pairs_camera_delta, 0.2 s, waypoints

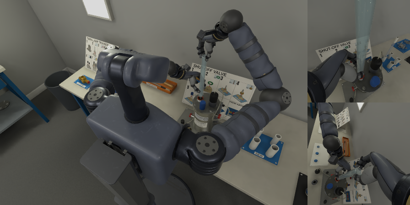R 230 -209 809, 12 65 75, -36 -67 65, 17, tips 15 30 124, 24 62 125, 6 62 125, -10 43 56, -22 41 51. L 255 -73 970, 51 81 29, -71 58 -40, 18, tips 15 -30 124, 24 -63 125, 7 -63 125, -10 -41 57, -22 -41 52. Base. Camera 1034, -12 -65 -75

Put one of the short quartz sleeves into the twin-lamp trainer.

R: position x=+2 y=+5 z=+4 rotation rx=+0.0 ry=+0.0 rz=+0.1 grip=-15 thumb thumb_x=+2 thumb_y=+18 thumb_z=-6 index index_x=-2 index_y=-7 index_z=-2 middle middle_x=+0 middle_y=-9 middle_z=-4 ring ring_x=+0 ring_y=+0 ring_z=+0 little little_x=+1 little_y=-1 little_z=+1 | L: position x=+2 y=+4 z=+6 rotation rx=-0.1 ry=+0.0 rz=+0.0 grip=-15 thumb thumb_x=+2 thumb_y=-16 thumb_z=-5 index index_x=-1 index_y=+8 index_z=-2 middle middle_x=-1 middle_y=+7 middle_z=-3 ring ring_x=+0 ring_y=-1 ring_z=-1 little little_x=+0 little_y=-1 little_z=-1 | base forward=+0 left=+0 turn_left=+0.0
